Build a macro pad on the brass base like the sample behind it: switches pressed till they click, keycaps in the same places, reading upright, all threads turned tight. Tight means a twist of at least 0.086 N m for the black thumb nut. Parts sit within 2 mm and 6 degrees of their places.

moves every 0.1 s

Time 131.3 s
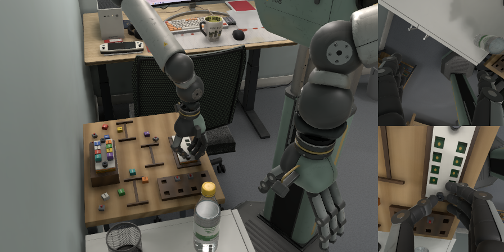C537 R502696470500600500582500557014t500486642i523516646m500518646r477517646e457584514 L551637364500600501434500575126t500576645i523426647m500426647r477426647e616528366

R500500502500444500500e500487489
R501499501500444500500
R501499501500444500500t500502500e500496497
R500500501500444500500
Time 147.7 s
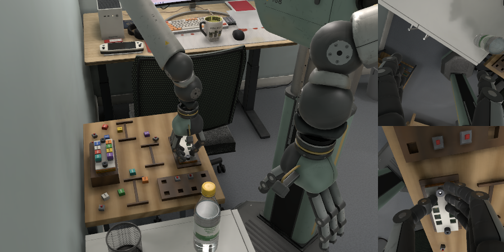C537 R501696473500600501401500485011t500485645i523513647m500514647r477513647e457576509 L551637364500600501434500575126t500576645i523426647m500426647r477426647e616528366

Rt500506500i500494500m500495500r500494500
Rt500506500i500494500m500495500r500494500
Rt500500499i500494500m500495500r500494500
Rt500503498i500499499m500499499r500498499
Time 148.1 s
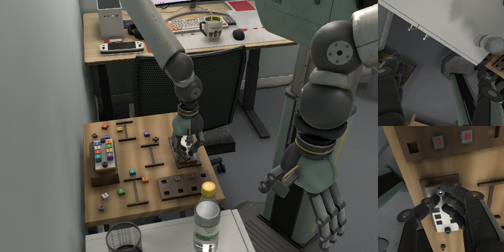C537 R501696473500600501401500485003t500489646i523507647m500510647r477506647e457576509 L551637364500600501434500575126t500576645i523426647m500426647r477426647e616528366

Rt500507497i500497498m500497498r500498498
R501500500500503500500t500510496m500497498r500498498
R502499500499522500500
R503499500499543500500i500496498m500496498
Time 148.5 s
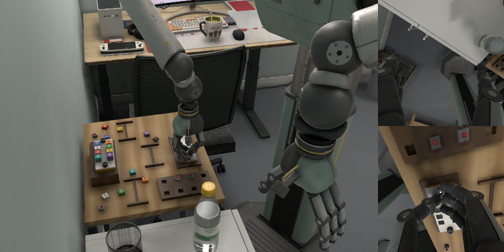C537 R502696473500600500400500498000t500492644i523507647m500509646r477504645e457577510 L551637364500600501434500575126t500576645i523426647m500426647r477426647e616528366

R503500500500553500500t500507497r500499499
R503500499500555500500t500507497i500496498m500495498r500498499
R503501498500555501500
R502501498500555501500
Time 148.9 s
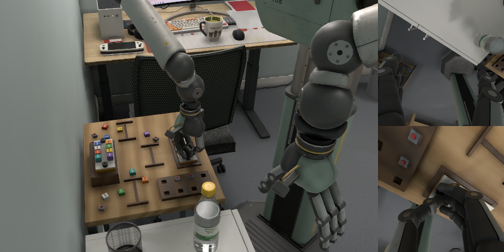C537 R504696472501600500429500570000t500495643i523504645m500509646r477502644e457583513 L551637364500600501434500575126t500576645i523426647m500426647r477426647e616528366

R502501498500554501500e501511504
R501501498500555500500
R500501498500554500500
R499501498500553501500
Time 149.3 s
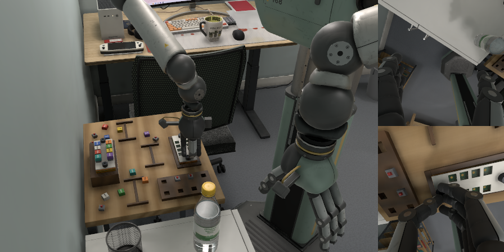C537 R504696470501600500501500600000t500495643i523503645m500509646r477502644e457588516 L551637364500600501434500575126t500576645i523426647m500426647r477426647e616528366

R499501499500548501500
R499501500500539500500e502506502
R499501502500523500500
R500501503500509500500
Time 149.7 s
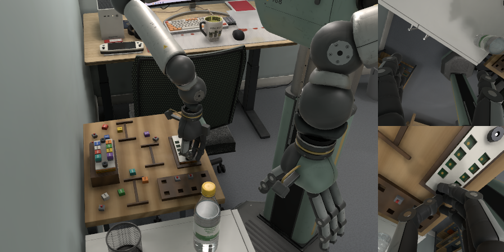C537 R504696468500600499554501584000t500495643i523503644m500509646r477502644e458591517 L551637364500600501434500575126t500576645i523426647m500426647r477426647e616528366

hold
hold
R499501502501513500500
R499501502501527500500
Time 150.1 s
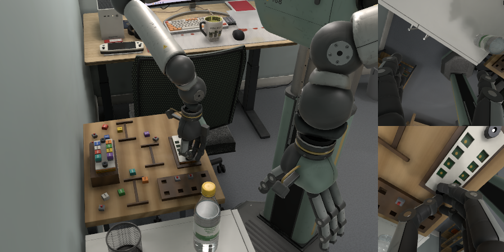C537 R504696468500600499561500579000t500495643i523503644m500509646r477502644e458591517 L551637364500600501434500575126t500576645i523426647m500426647r477426647e616528366

R499501502500533500500
R499501502500531500500
R500501503501520500500
R501501503
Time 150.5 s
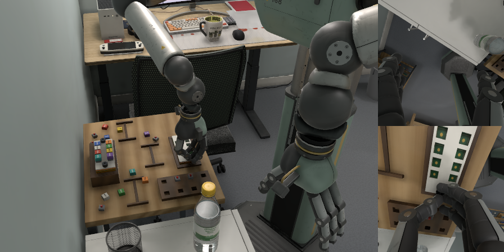C537 R503696468500600499587500549000t500495643i523502644m500508646r477502644e459594518 L551637364500600501434500575126t500576645i523426647m500426647r477426647e616528366

hold
hold
R501501503500514500500
R500501503500527500500
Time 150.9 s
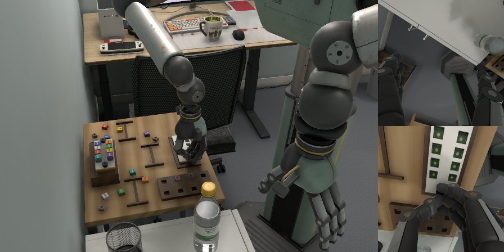C537 R503696467500600499591501541000t500495643i523502644m500508646r477502644e459594519 L551637364500600501434500575126t500576645i523426647m500426647r477426647e616528366

R499501503500532500500
R499501503500531500500e501503502
R500501503501520499500
R501501503501508499500
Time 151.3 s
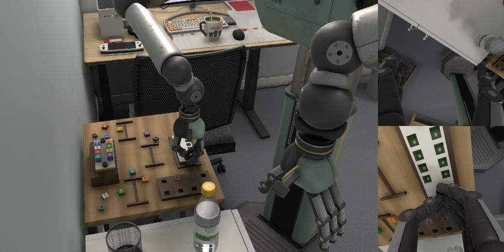C537 R502696467500600499600500503000t500495643i523502644m500509646r477502644e459596520 L551637364500600501434500575126t500576645i523426647m500426647r477426647e616528366

R502501503
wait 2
Rt500500499i500505501m500499499r500504501
Rt500490501i500512502m500506500r500512502
Rt500484502i500514502m500511500r500517502
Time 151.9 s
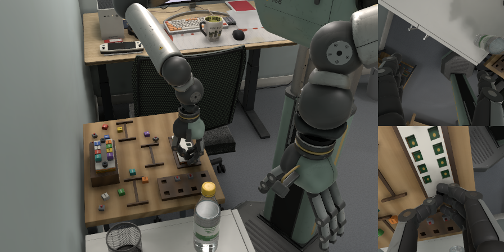C537 R502696467500600500600500501000t500494642i523503643m500510646r477505645e459596520 L551637364500600501434500575126t500576645i523426647m500426647r477426647e616528366

Rt500483503i500516503m500510501r500515502
Rt500484503i500511502r500509501
Rt500490501
Rt500497500i500503500
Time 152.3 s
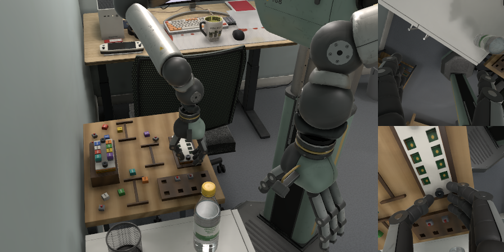C537 R502696468500600500600500501025t500477645i523519647m500519647r477519647e459596520 L551637364500600501434500575126t500576645i523426647m500426647r477426647e616528366

Rt500501500
hold
Rt500502500
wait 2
R501491501
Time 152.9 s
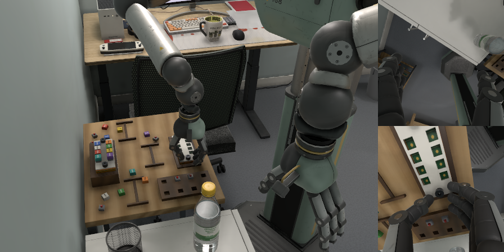C537 R502696468500600500600500501024t500478645i523520646m500519647r477520647e459596520 L551637364500600501434500575126t500576645i523426647m500426647r477426647e616528366

R500484501e496487496
R500487501
hold
hold
hold
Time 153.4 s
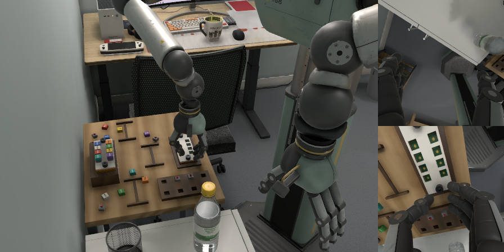C537 R502692468500600500600500501024t500478645i523520646m500519647r477520647e458592519 L551637364500600501434500575126t500576645i523426647m500426647r477426647e616528366

Rt500498501i500505502m500503501r500505501
Rt500485504i500521504m500516504r500521505
Rt500469505i500550501m500535504r500553499
Rt500454501i500572485m500546500r500564490
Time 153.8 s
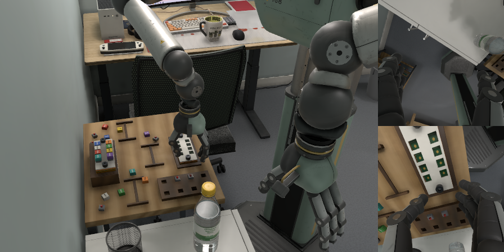C537 R502692468500600500600500501064t500461650i523552651m500542652r477553651e458592519 L551637364500600501434500575126t500576645i523426647m500426647r477426647e616528366

Rt500458496i500554485m500540496r500554484
R500499501r500531485
Rt500484495i500512491
Ri500510492r500512491
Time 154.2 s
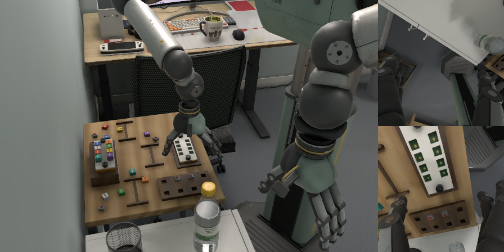C537 R502692468500600500600500501126t500427646i523595635m500573647r477594635e458592519 L551637364500600501434500575126t500576645i523426647m500426647r477426647e616528366

Rt500496499i500509493r500508494
R500500498500505500500t500503500m500497500r500506495
R498500494500513500500t500507500m500493500r500502498
R496500489500523500500t500510500m500490500
